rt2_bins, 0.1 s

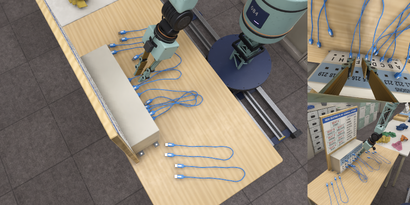R 843 15 135, 51 0 -86, 0 100 0, 26. Camera 1017 463 1093, -15 -30 -94, -86 51 -2

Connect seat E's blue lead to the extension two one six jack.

0 119 133 138 128 128 127 218
